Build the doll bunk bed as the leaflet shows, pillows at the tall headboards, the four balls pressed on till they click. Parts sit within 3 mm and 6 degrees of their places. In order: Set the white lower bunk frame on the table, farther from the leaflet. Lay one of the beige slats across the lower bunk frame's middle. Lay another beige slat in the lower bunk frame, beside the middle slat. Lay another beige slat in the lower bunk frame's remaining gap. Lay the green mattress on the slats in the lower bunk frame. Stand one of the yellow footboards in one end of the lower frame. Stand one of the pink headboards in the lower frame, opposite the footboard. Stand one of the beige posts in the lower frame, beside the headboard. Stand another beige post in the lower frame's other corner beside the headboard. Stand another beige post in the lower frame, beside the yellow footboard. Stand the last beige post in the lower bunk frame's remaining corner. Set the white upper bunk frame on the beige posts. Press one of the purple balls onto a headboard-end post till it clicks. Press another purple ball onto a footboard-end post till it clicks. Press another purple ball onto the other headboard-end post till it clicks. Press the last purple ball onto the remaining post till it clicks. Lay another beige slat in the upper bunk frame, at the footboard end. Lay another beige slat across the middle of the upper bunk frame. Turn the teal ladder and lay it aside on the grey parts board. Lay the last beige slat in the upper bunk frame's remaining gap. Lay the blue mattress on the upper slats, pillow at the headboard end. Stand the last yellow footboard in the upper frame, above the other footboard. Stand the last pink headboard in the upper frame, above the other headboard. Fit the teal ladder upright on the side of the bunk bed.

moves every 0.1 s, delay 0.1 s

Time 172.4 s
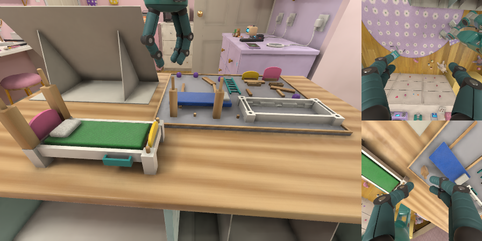C536 R495524345501600501574499568032t500475646i512524647m488523647e568452336 L398490192500600500600500493113t500566645i512436647m488436647e417439121 E454535

hold
hold
hold
R499511501500501500500
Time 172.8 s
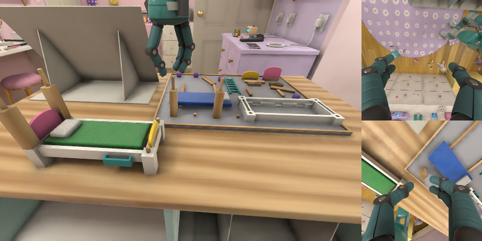C536 R496529346501600501573499568032t500475646i512524647m488523647e568454336 L398490192500600500600500493113t500566645i512436647m488436647e417439121 E454535

R499522501500502500500
R499531501500502500500
R499533501
R500531500e494511502
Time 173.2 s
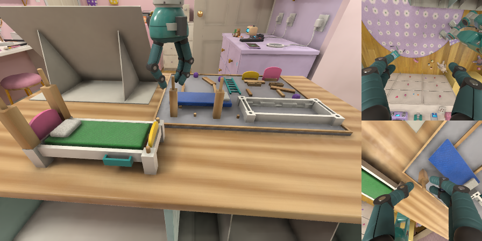C536 R496539346501600501575499566032t500475646i512524647m488523647e567458336 L398490192500600500600500493113t500566645i512436647m488436647e417439121 E454535

R500524500
R500514500
hold
hold
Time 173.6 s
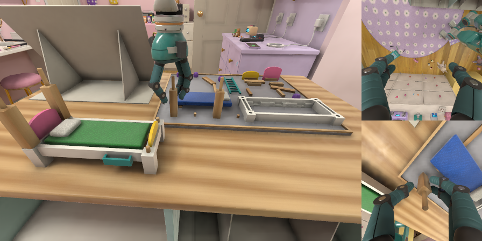C536 R496547346501600501575499566032t500475646i512524647m488523647e565461337 L398489192500600500600500493113t500566645i512436647m488436647e417438121 E454535

hold
Rt500506500i500495500m500494500
hold
Rt500506500i500495500m500494500
Rt500506500i500495500m500494500
